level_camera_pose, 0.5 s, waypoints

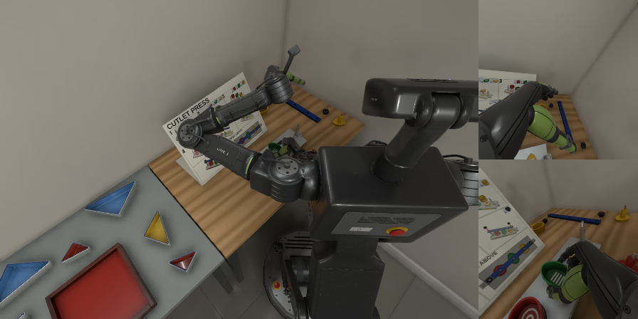R 109 832 643, -64 68 36, 50 0 87, 31, tips 14 15 124, 15 77 125, 6 45 63, -10 43 56, -22 42 51. L 141 531 733, 63 53 56, 69 -4 -73, 96, tips 15 12 123, 21 -106 124, 4 -106 125, -13 -107 122, -28 -104 102. Base. Camera 886, -5 81 58, 100 6 0
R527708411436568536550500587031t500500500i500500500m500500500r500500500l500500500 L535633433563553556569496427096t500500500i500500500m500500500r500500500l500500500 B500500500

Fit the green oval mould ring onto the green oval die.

R527710411436568536549500587015t502513498i501487498
